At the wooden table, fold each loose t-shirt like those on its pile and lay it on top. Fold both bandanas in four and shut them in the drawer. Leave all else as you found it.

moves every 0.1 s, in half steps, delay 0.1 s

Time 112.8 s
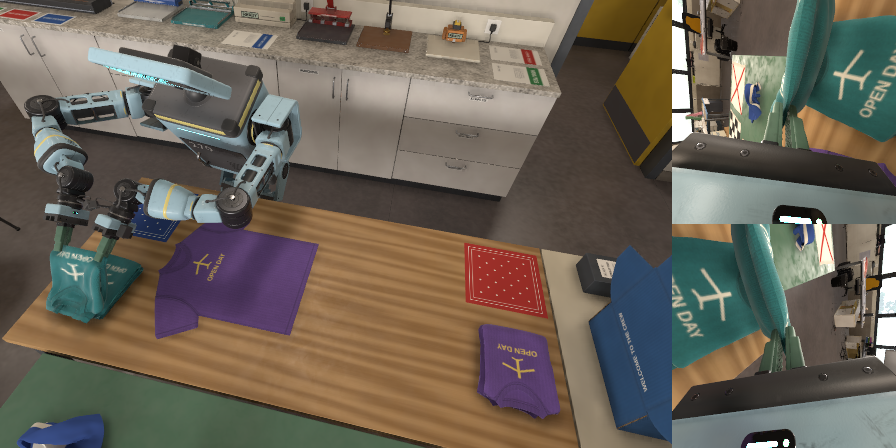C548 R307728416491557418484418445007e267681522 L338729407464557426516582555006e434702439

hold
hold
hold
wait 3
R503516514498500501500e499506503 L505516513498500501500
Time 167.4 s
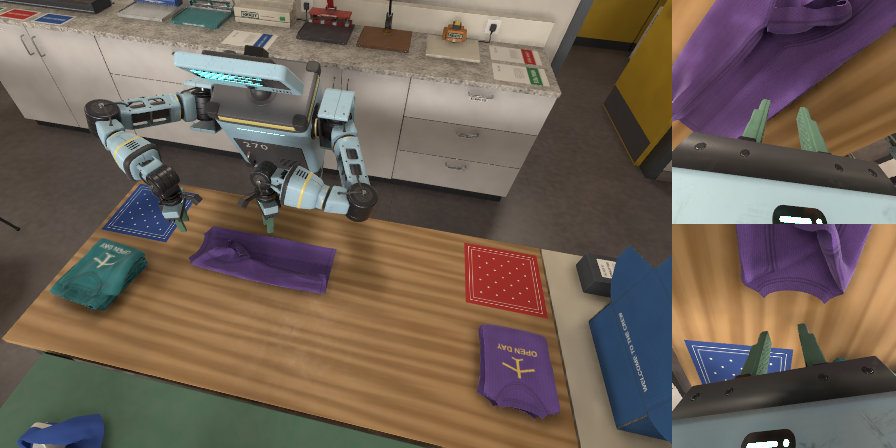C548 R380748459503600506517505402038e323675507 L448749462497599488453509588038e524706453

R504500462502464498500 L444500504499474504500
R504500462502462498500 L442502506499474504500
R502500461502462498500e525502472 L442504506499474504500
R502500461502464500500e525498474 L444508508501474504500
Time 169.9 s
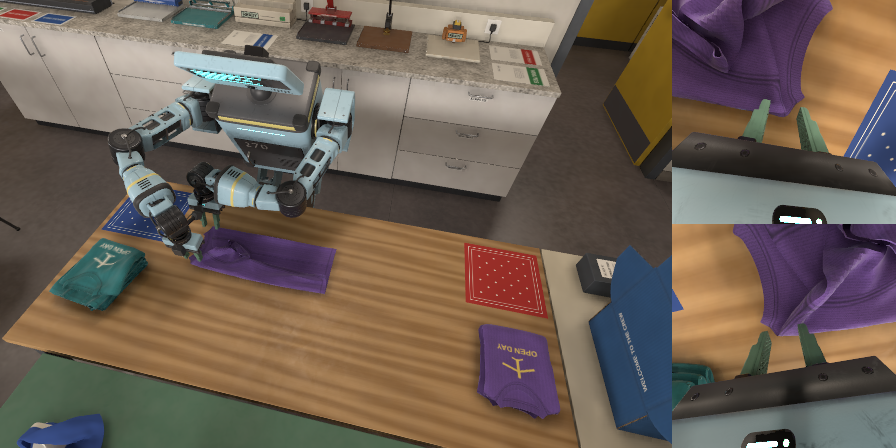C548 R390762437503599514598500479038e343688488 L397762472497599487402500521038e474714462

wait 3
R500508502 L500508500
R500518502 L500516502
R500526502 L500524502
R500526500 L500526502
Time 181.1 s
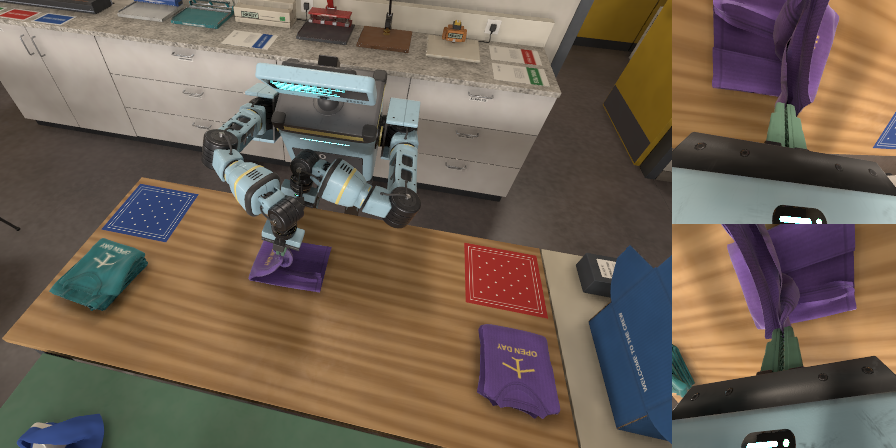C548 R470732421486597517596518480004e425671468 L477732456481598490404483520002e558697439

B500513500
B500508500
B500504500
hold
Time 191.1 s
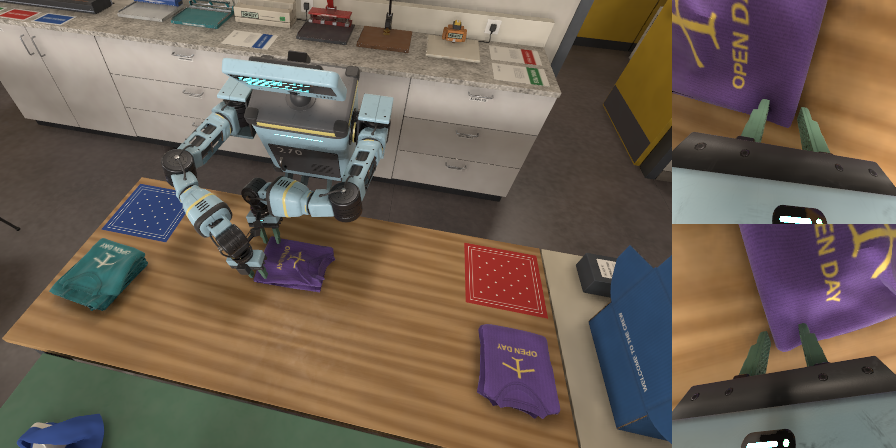C548 R447768424524597509596478482040e385697476 L454768460519596482404523519040e516702449

R500502500 L500500500
hold
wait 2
R500502500500500500460 L500502500500500500460
R500504500 L500504500
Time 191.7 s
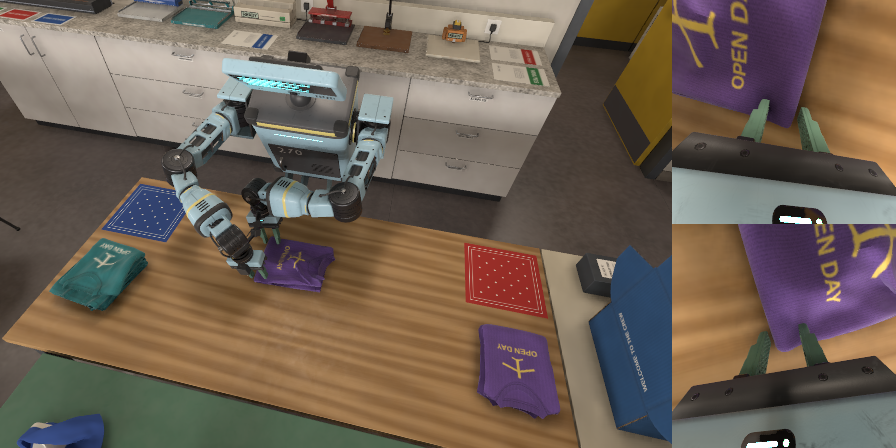C548 R447768424524597509596478482040e385697476 L454768460519596482404522519037e516702449

hold
hold
hold
hold
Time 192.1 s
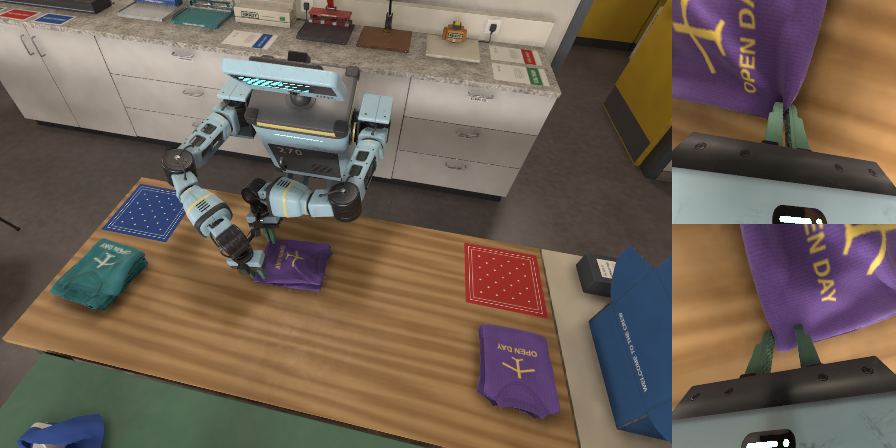C548 R447768424524597509596478482016e385697476 L454768461519596482404523519006e516702449

hold
hold
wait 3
R504488499 L504488499
R508470498500500498500 L508470498
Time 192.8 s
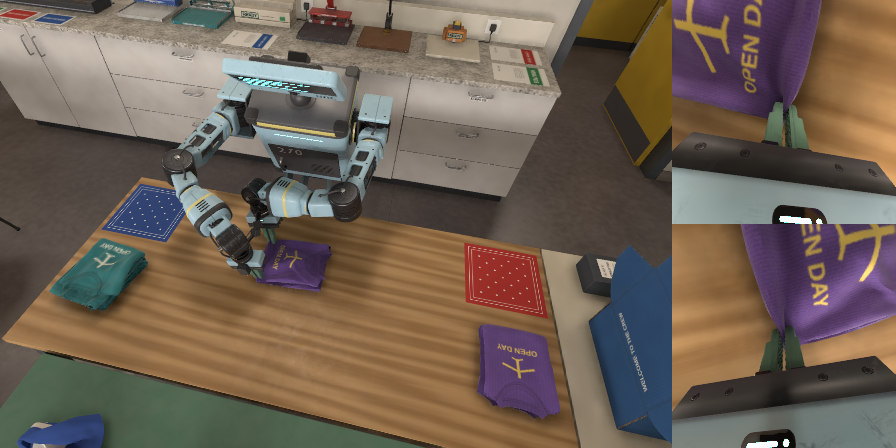C548 R447768424524597509596478482006e385696476 L454768461519596482404523519006e516702449

R510458498 L510458498500500498500
R510452498 L510454498
R510450498500500498500e502472498 L512450498500500498500e507464494
R514448497e504470497 L514448497502500498500e507448494
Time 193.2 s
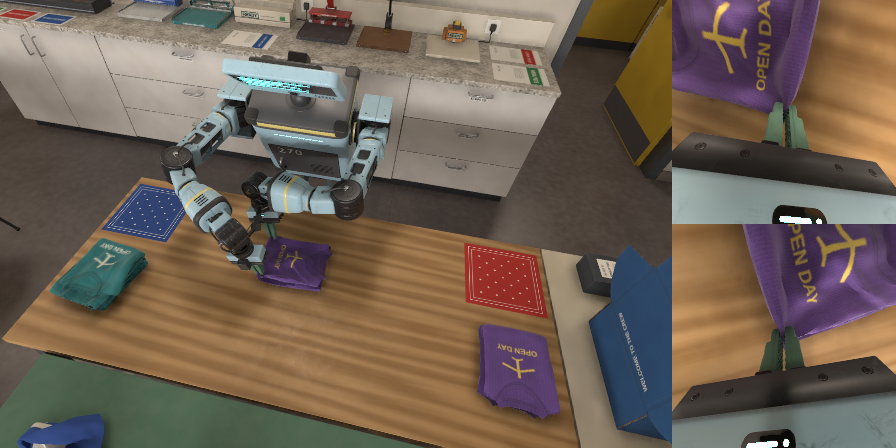C548 R449758424525596509596477482006e385692476 L456759460520596482405523519006e518696447

R516446497499502496500e505474497 L518446496499500496500e509438494
R520442496501502494500e506476499 L522444496499502494500e511432496
R520440496501502494500e508474498 L522440496499502494500e508428500
R521438494499502494500 L524438495501502494500e513436503
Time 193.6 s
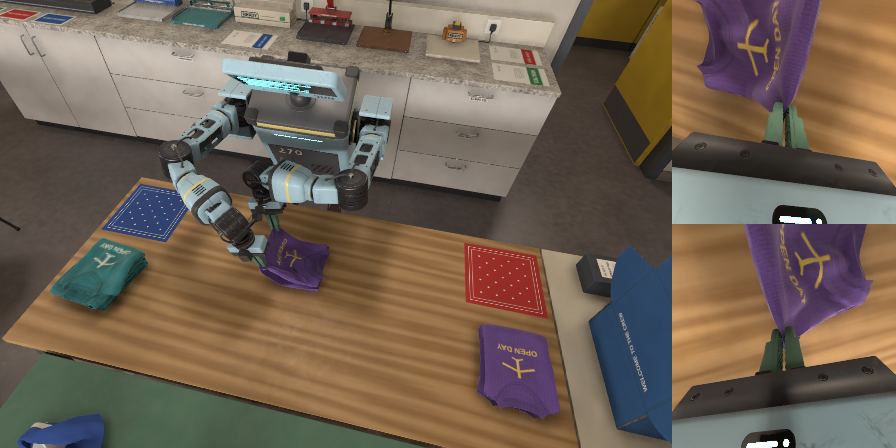C548 R453746423529595509594473481006e386686475 L460746459523595481405526519006e521681447

R523436493499502494500 L527436492501502494500e517434505
R525432493499502494500 L529434492499502494500e520428510
R527434494498504492500 L531434494498504492500e519426514
R527432492498504492500 L531432492498504490500e522426518
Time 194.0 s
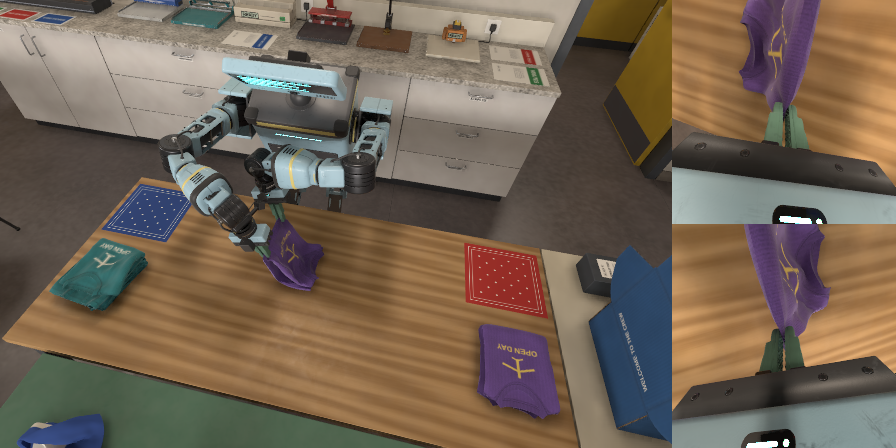C548 R458731422533594507593469480006e389679475 L466732458526594480407530520006e525666449

R523436493498506492500 L532436489498506490500e521428522
R521440492498510490500 L534440489498510490500e525438521
R518446490496514489500 L532446487498512490500e524456516
R514452491496516491500 L530450486498514488500
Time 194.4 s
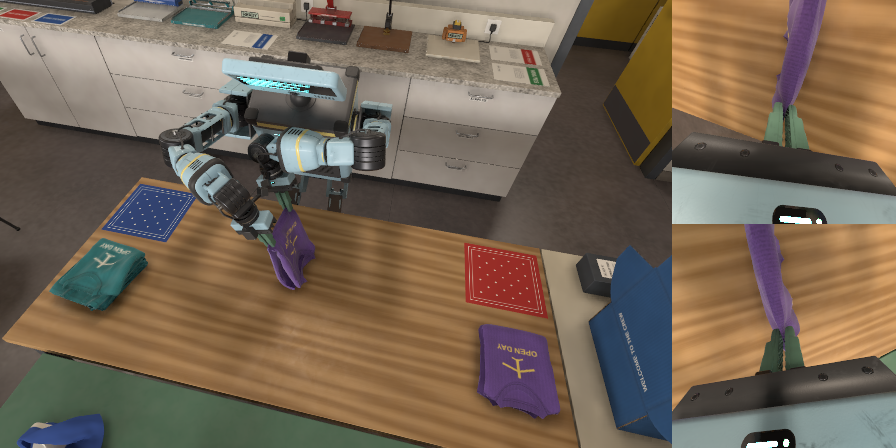C548 R463718420539592503589463474006e390674475 L473718455531592476411537526006e531653453

R507454493496518491500 L527456484496518489500
R501462494498520488500 L525462485496522489500
R494470493496524489500 L523468481496524491500
R489476494496526491500 L518474480496526491500
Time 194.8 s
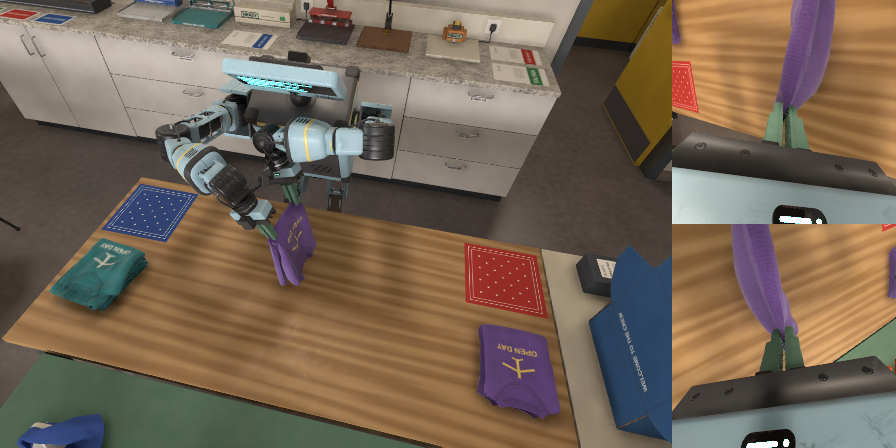C548 R464708418546589495581455463006e386672477 L479708452534589469418544537006e536648454

R483480495496528491500 L516482478494528489500
R479484498494530491500e460486525 L514486477494530489500
R478488501494532491500e461482527 L511488473494532491500
R478490501494534491500 L509488474492534491500
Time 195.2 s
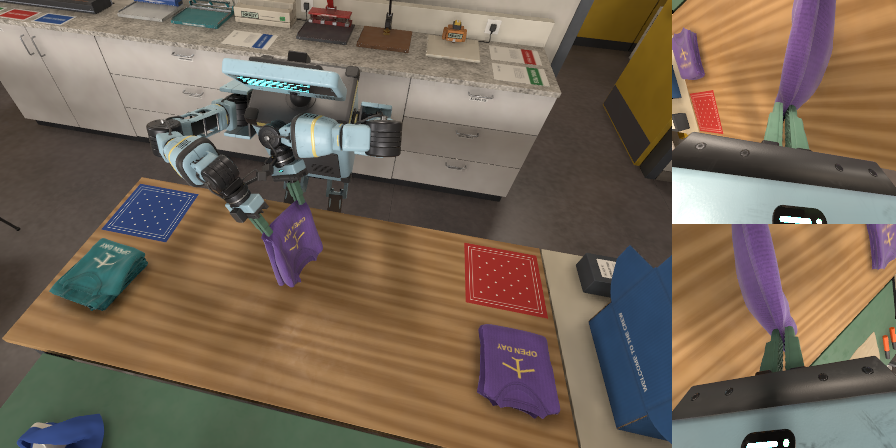C548 R460705418549585481568449448006e378669482 L483705447533585459432551552006e540647455

R480490500492534491500 L507490474492534491500
R478492501493532493500 L506492472493532493500
R480490502493532493500 L506490472493532493500e529494504
R482490504493532493500 L506490472493532493500
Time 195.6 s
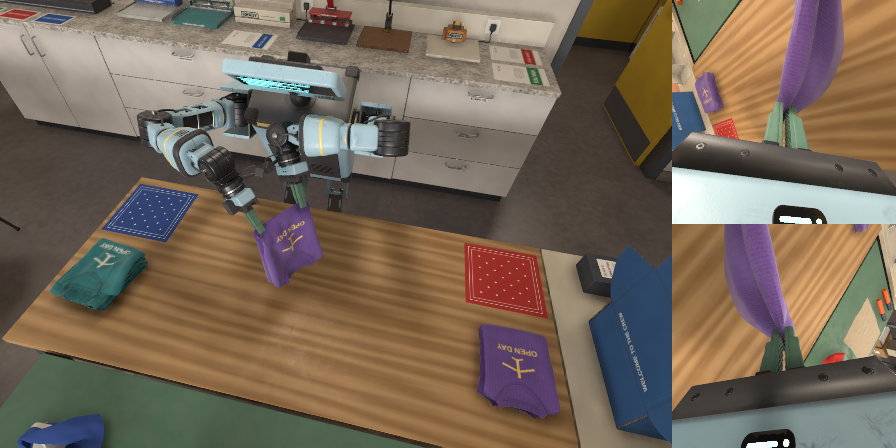C548 R455702418547581464551442436006e371666488 L484702440525581446449558564006e546647455

R482490504491532496500 L504490471491530494500
R484490503491532496500 L504490471491530496500
R485490505491530496500e491476518 L502490471491530496500
R487490505493530495500e495474517 L502490471491530496500e536514497
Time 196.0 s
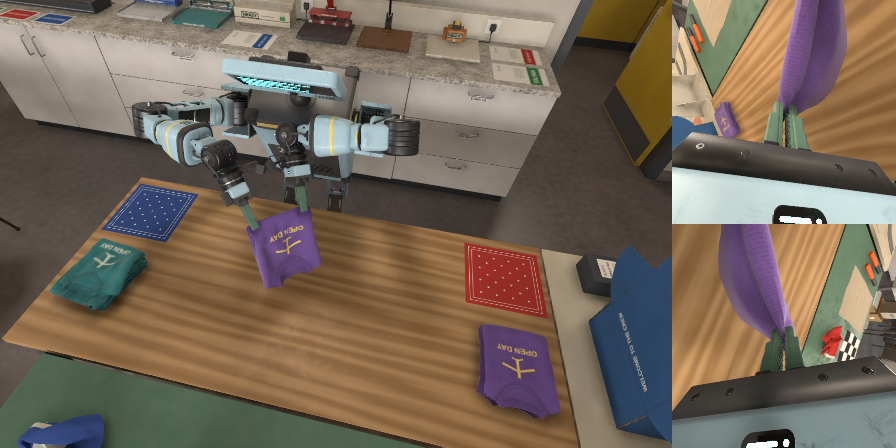C548 R452700419539576448532436430006e368662493 L485700434514576437468564570006e553647455

R489490504491530496500 L500490471491530498500e538518496
R489492506491528498500 L500492471491528498500
R491490506491528498500 L498492472491526498500
R491492506491528498500 L497492474491526498500
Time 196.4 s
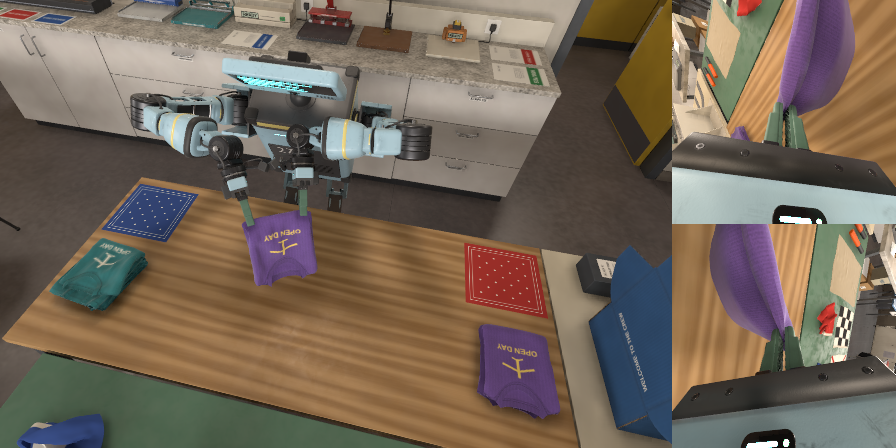C548 R449698420528572436516431430006e368657495 L485698428501571430485569570006e561651455

R493492506494526499500 L497492476491526498500
R495492505494524499500 L497492476492524500500
R495492505492524500500 L497494476494524499500
R495494505492522500500 L495494476494522499500
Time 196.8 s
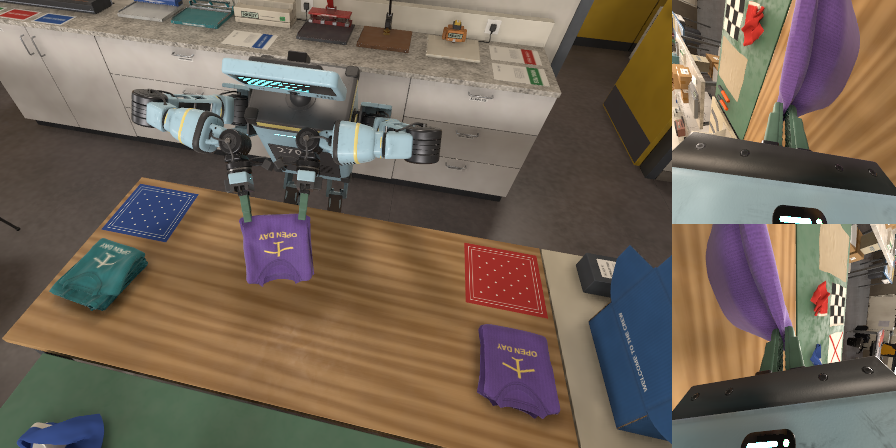C548 R448697421516568428502427432006e370654494 L485697422488567427498573568006e568654456

R497494505494520499500 L496494478494520501500
R497494505494520499500e520482496 L496494480494520501500
R499494504494520499500 L496494482494520501500
R499494504494518501500 L494492483492518500500
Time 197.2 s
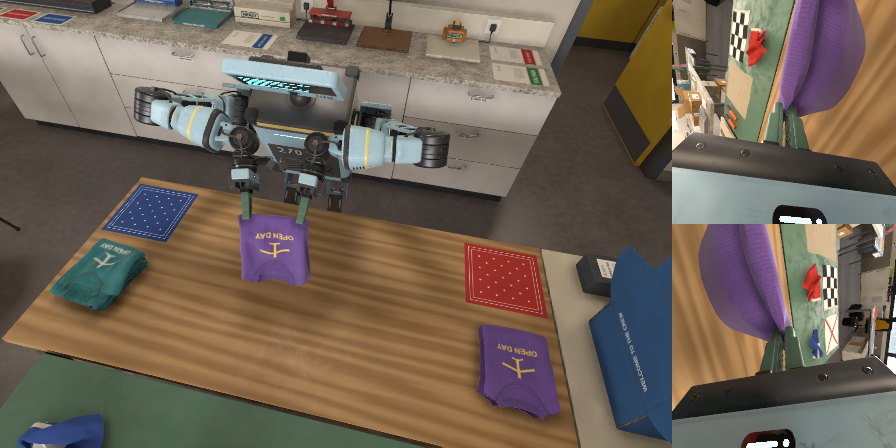C548 R447695422504564423491423436006e374651493 L483695417476564427508576564006e574657456

R499494504494516501500 L495494485494516501500
R498496502496514501500 L495496487496514501500
R500498502498508500500 L498498490
R500498500 L499498496498502500500
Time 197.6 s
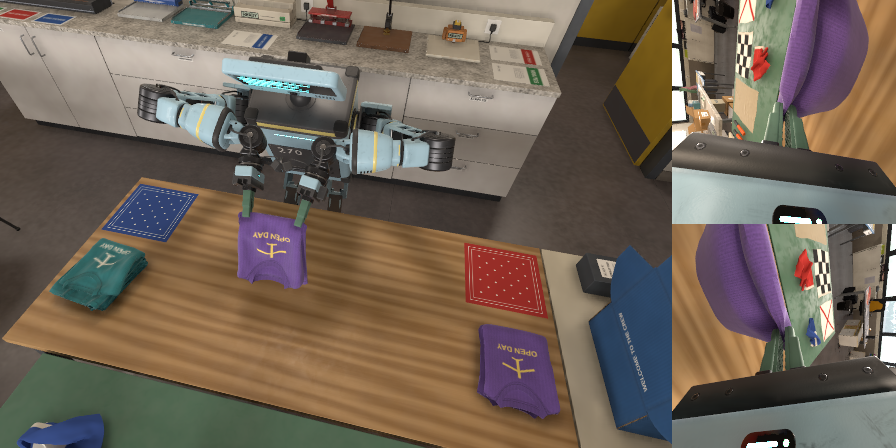C548 R447694423495561421485421440006e378649492 L483694414468561428515579560006e577659457

hold
hold
hold
hold
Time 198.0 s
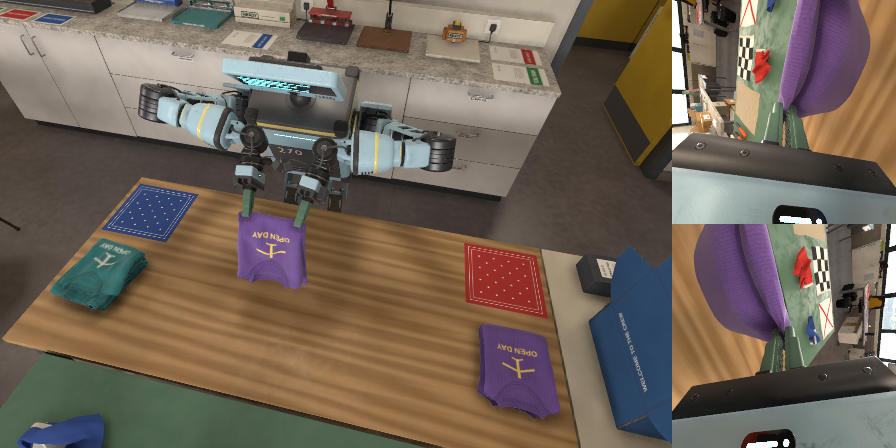C548 R447694423495561421485421440006e378649492 L482694414468561427515579560006e577659457

hold
hold
hold
hold
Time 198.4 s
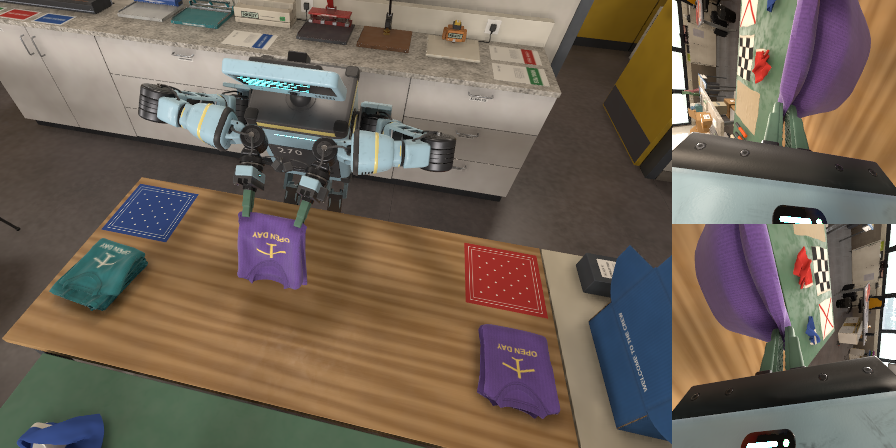C548 R447694423495561421485421440006e378649492 L482694414468561427515579560006e577659457

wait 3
B500503500
B501507500
B502512500
B502517500
B502521500
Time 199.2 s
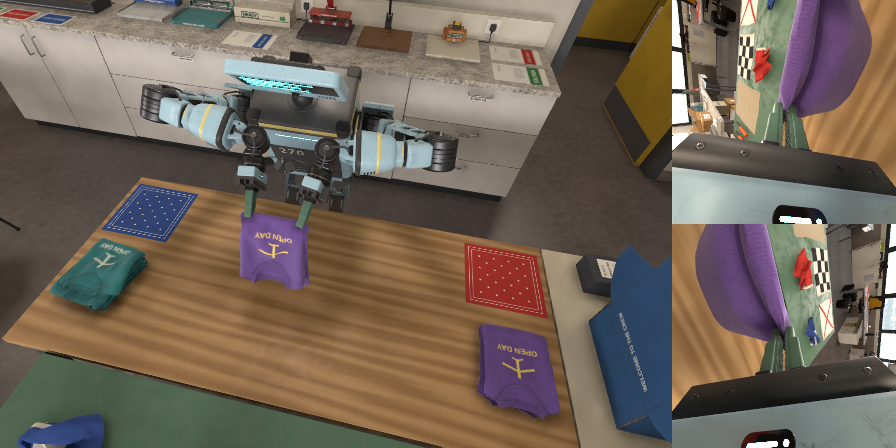C548 R450694422495561421485421440006e382649490 L486694413468561427515579560006e582659455

L502500502 B502525500
B503529500
B504531500
B504533500
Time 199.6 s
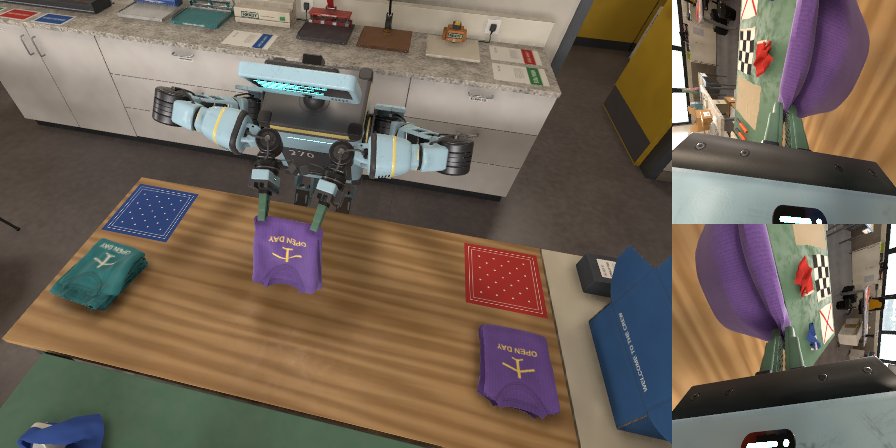C548 R461694418495561421485421440006e394649486 L497694410468561427515579559006e594659452

B504535500
B504536500
B503537500
B503537500
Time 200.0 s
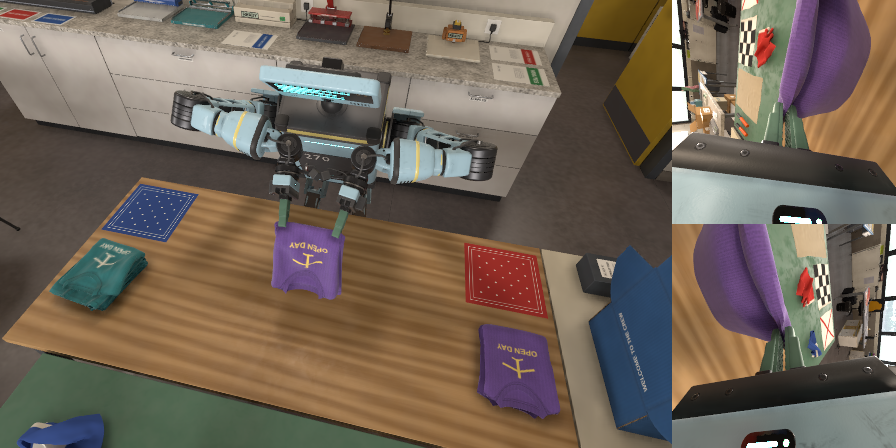C548 R476694413495561421485421440006e410649482 L512694405468561427515579560006e609659447

L500500500 B504535500
B504534500
B504532499
B503529499
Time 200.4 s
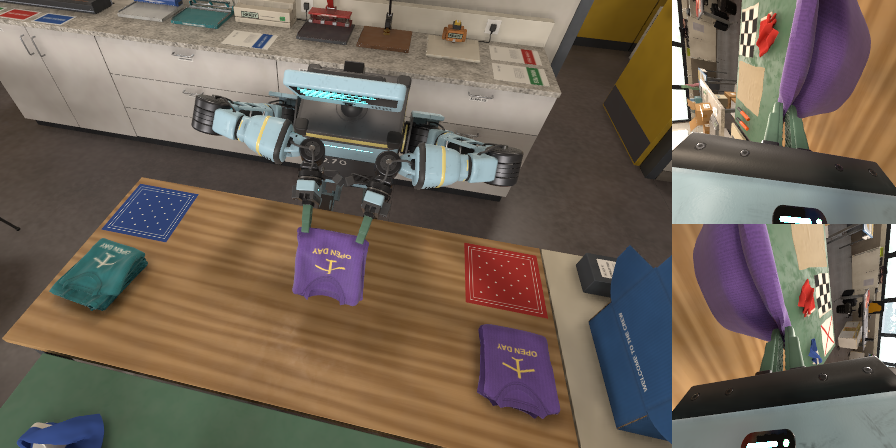C548 R491694409495561421485421440006e424649477 L527694400468561427515579560006e623659442

B503526500
B502522500
B502518500
B502513500
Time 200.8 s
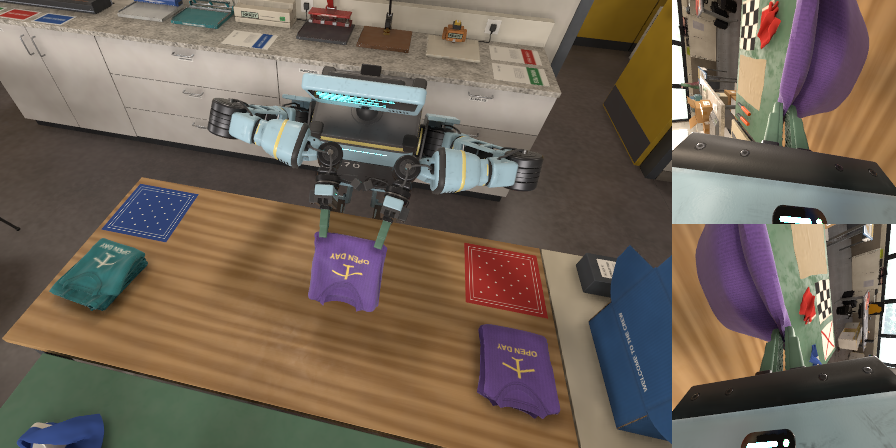C548 R502694405495561421485421440006e434649474 L538694396468561428515579560006e633659439

B501509500
hold
hold
hold
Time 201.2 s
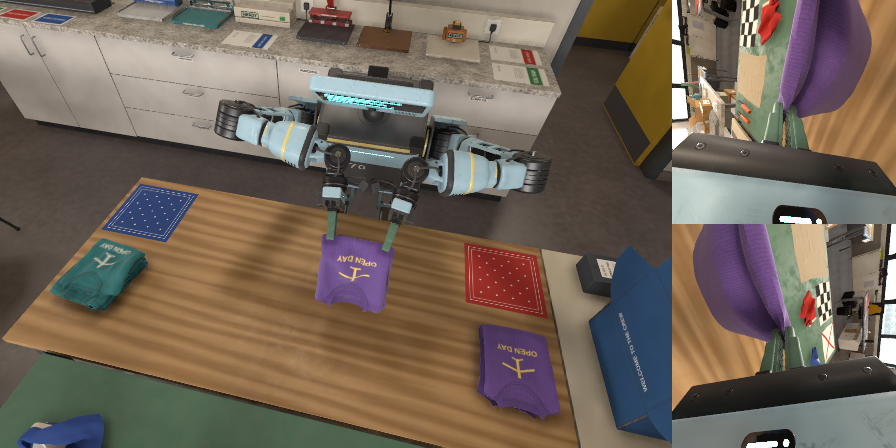C548 R505694404495561421485421440006e436649473 L541694395468561427515579560006e635659438

hold
hold
hold
hold
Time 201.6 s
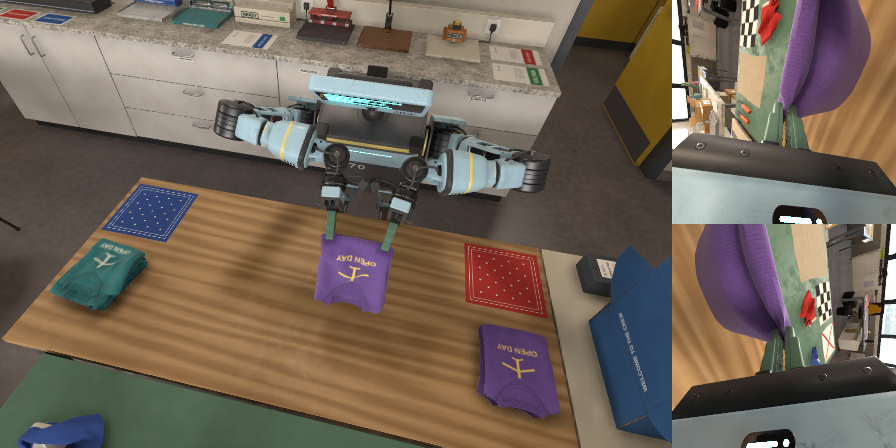C548 R505694404495561421485421440006e436649473 L540694395468561427515579560006e635659438

hold
hold
E508498
E529490
E560479
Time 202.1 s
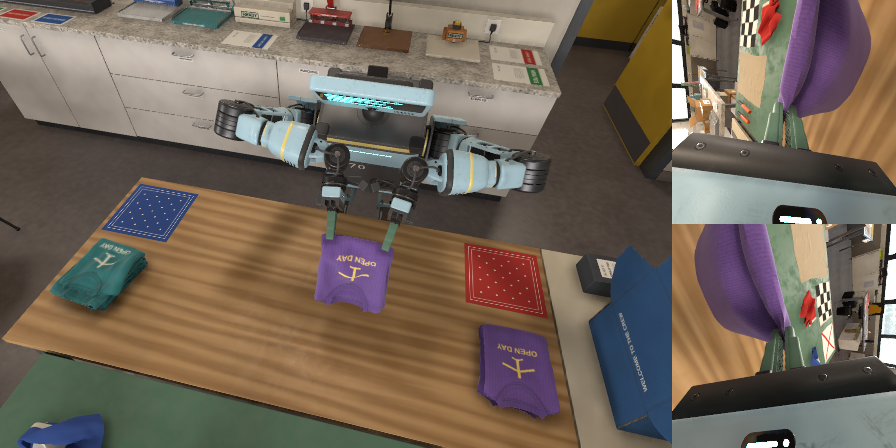C548 R505694404495561421485421440006e436649473 L540694395468561427515579560006e635659438

E593467
E620457
E637451
E641450
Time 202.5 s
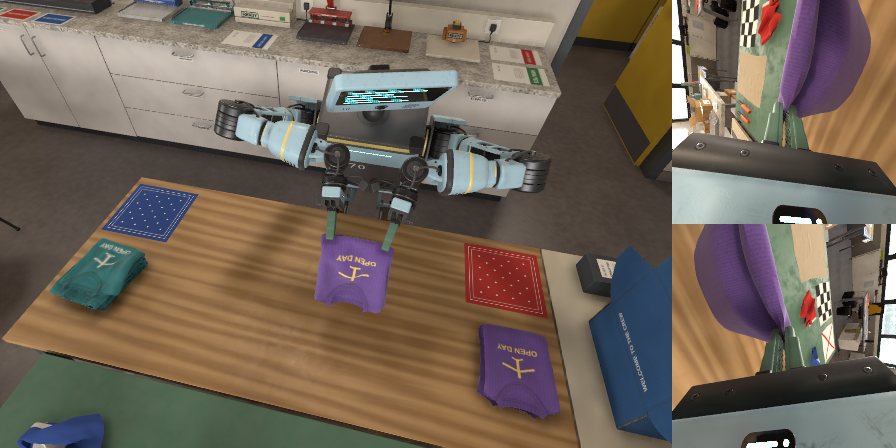C548 R505694404495561421485421440006e436649473 L540694395468561427515579560006e635659438

E632453
E610461
E578473
hold
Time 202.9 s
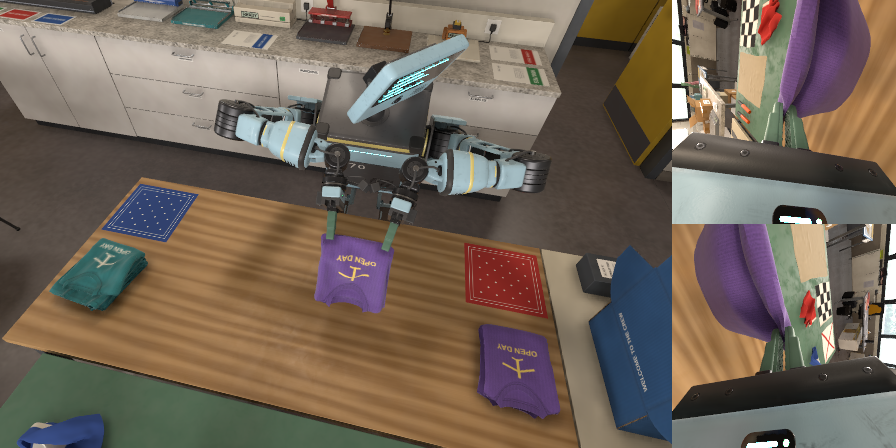C548 R505694404495561421485421440006e436649473 L540694395468561427515579560006e635659438

hold
hold
hold
hold
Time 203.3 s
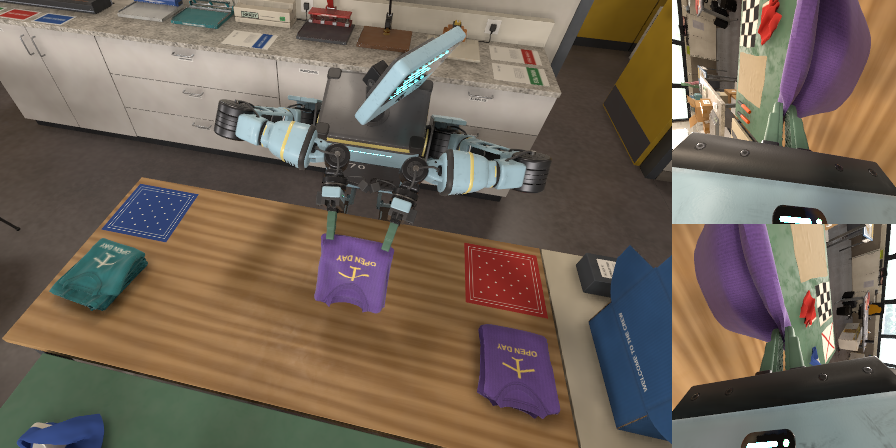C548 R505694404495561421485421440006e436649473 L540694395468561427515579560006e635659438

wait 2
E495501
E477508
E447518
E413531
E384541
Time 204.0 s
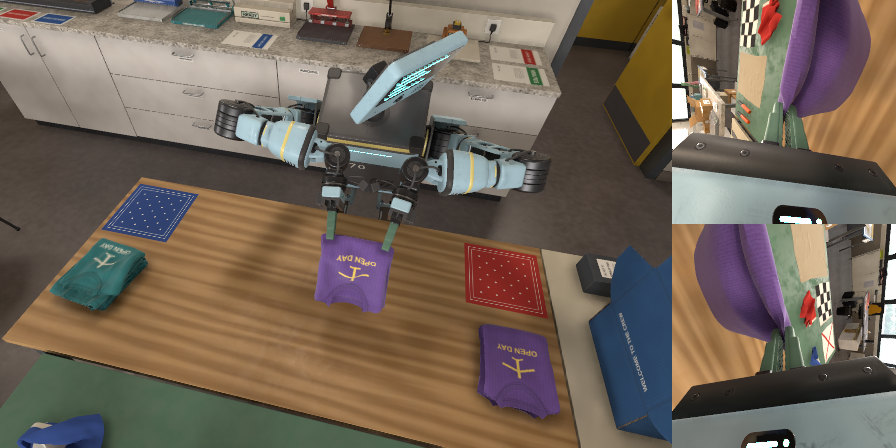C548 R505694404495561421485421440006e436649473 L540694395468561427515579560006e635659438

E365548
E359550
E366547
E385541
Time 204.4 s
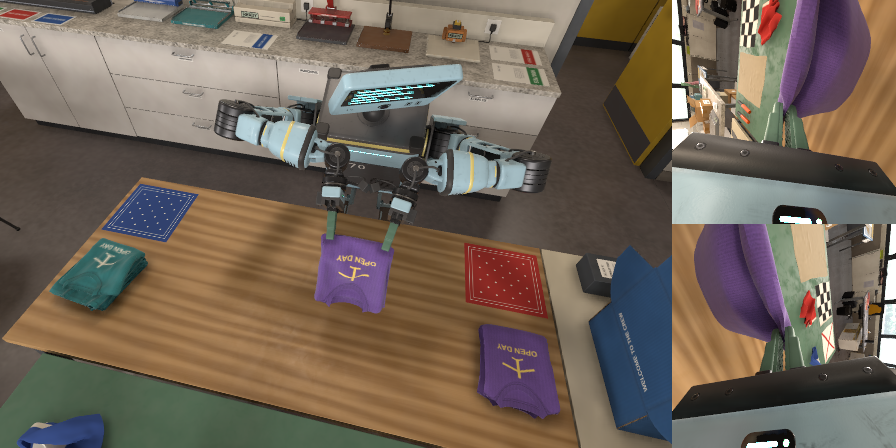C548 R505694404495561421485421440006e436649473 L540694395468561427515579560006e635659438

E415530
E450518
hold
hold
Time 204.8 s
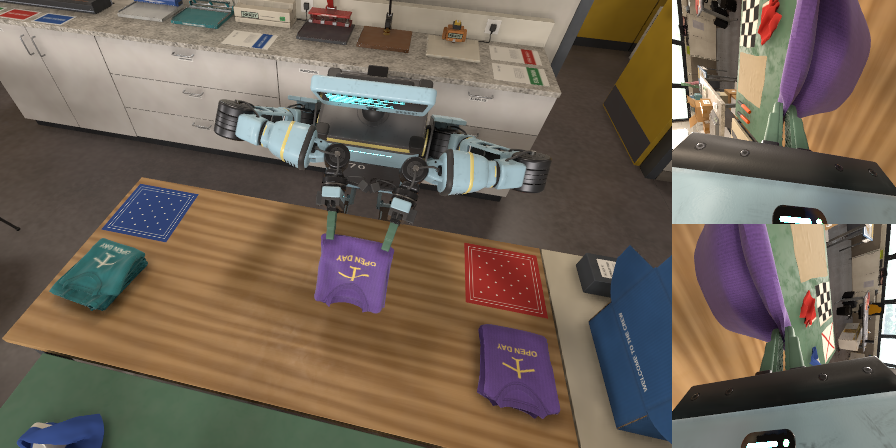C548 R505694404495561421485421440006e436649473 L540694395468561427515579560006e635659438

hold
hold
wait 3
B501503502
B502507504
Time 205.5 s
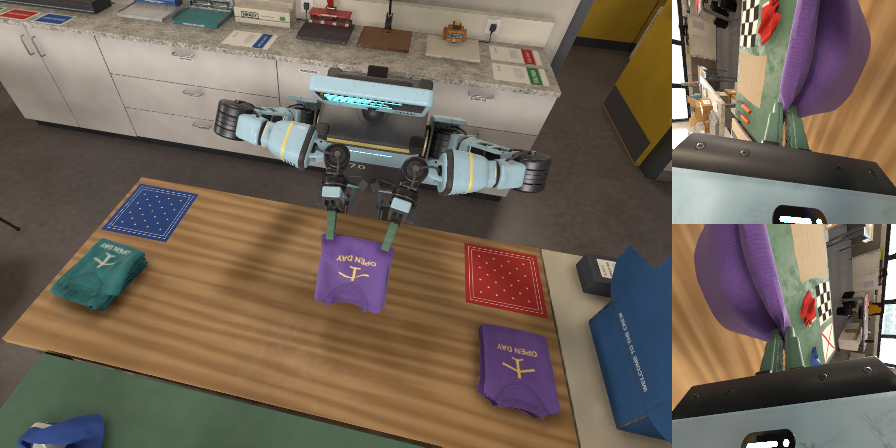C548 R505694404495561421485421440006e436649473 L541694395468561427515579560006e636659438

B504512506
B506517509
B507521511
B508525513
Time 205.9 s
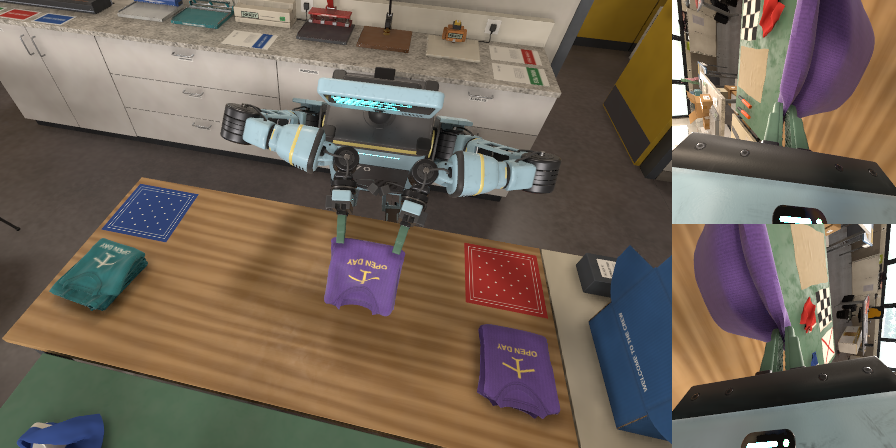C548 R515694400497561421487421440006e444649466 L551694392470561427513579560006e645659437

B509529515
B510532517
B511533518
B511535519
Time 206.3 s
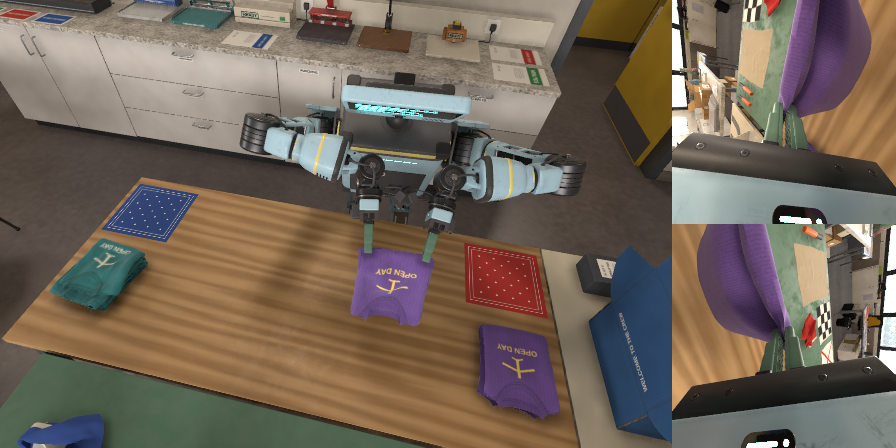C548 R535694391501561421490421439006e461649455 L571694385473561425510579561006e662659435

B511536520
B512537520
B512537519
B511536519
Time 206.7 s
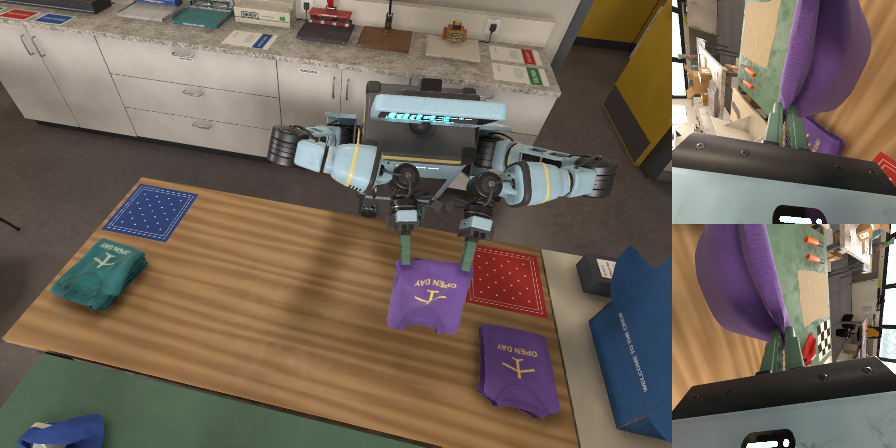C548 R559694383506561421494421439006e481649442 L595694379478561424506579561006e683659435

B511534518
B510531517
B509529516
B508526514
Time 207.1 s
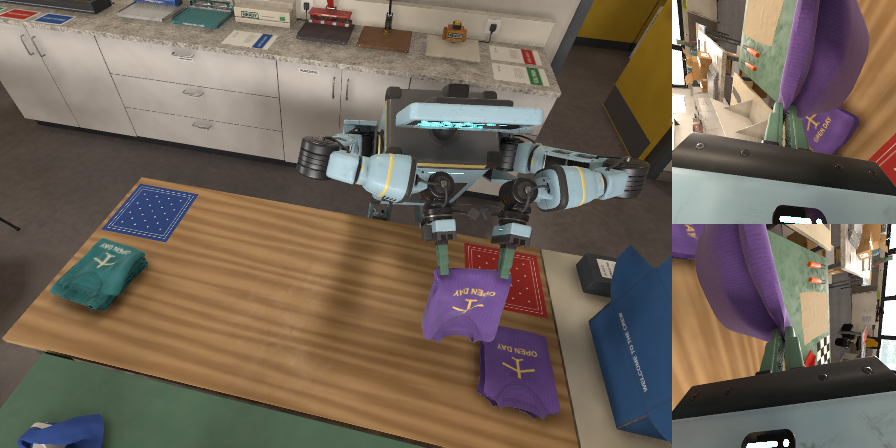C548 R580694377510561422497421438006e499649431 L617694375482561423503579561006e702659435

B507522512
B506518510
B505514507
B503509505
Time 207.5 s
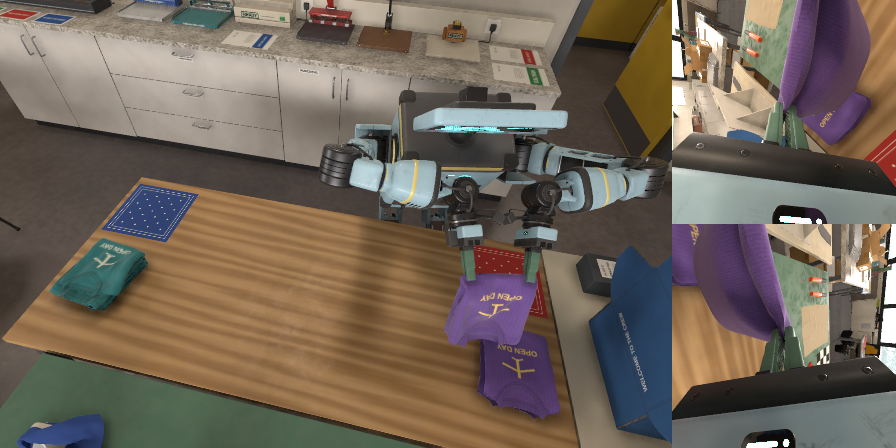C548 R593694374512561422499421438006e510649426 L630694373484561422501579561006e713659436

B501504503
hold
hold
hold
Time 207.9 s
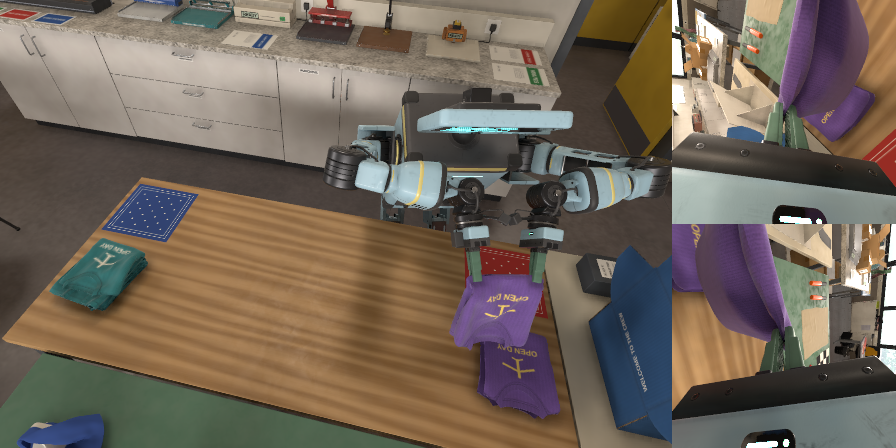C548 R594694374513561422499421438006e512649425 L631694373485561422501579561006e714659436

hold
hold
hold
hold
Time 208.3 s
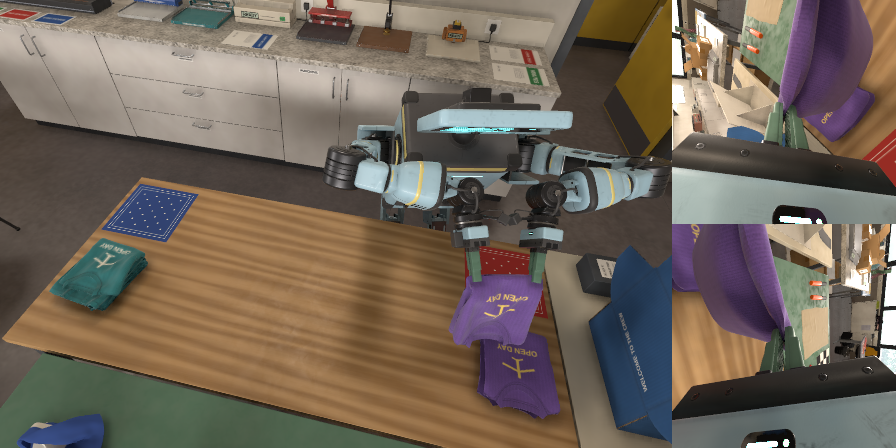C548 R594694374513561422499421438006e512649425 L631694373485561422501579561006e714659436

hold
hold
hold
hold
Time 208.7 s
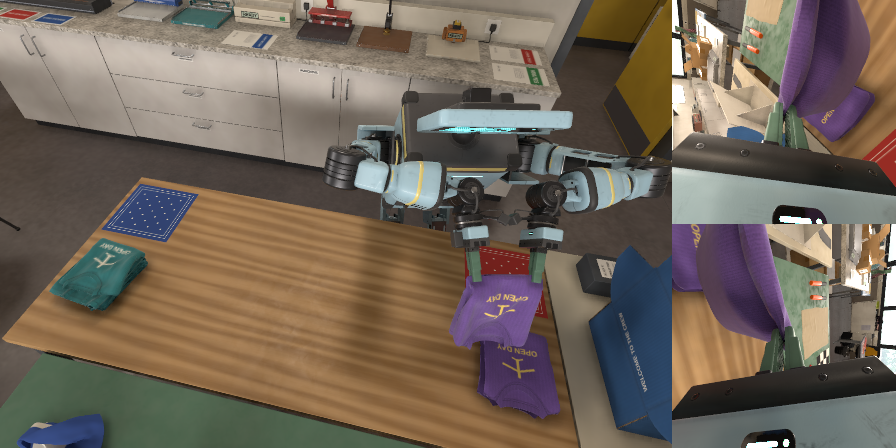C548 R595694374513561422499421438006e512649425 L631694373485561422501579561006e714659436

hold
hold
hold
B500498502
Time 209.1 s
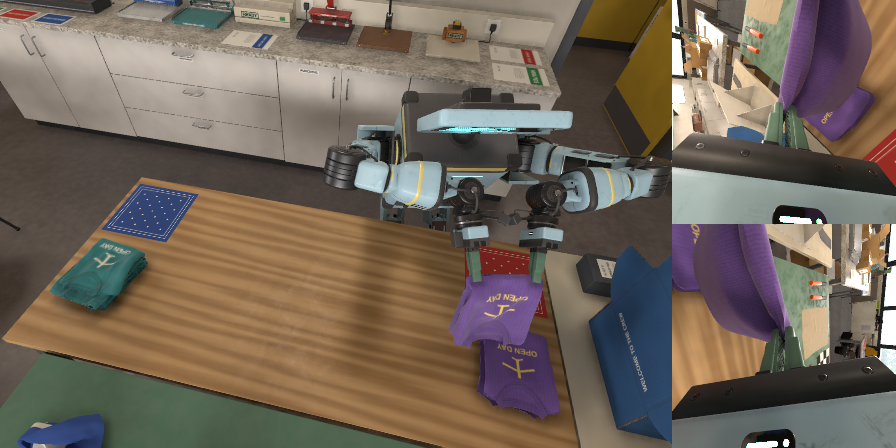C548 R595694374513561422499421438006e512649425 L631694373485561422501579561006e714659436

B500493508
B499485518
B499477526
B499474530
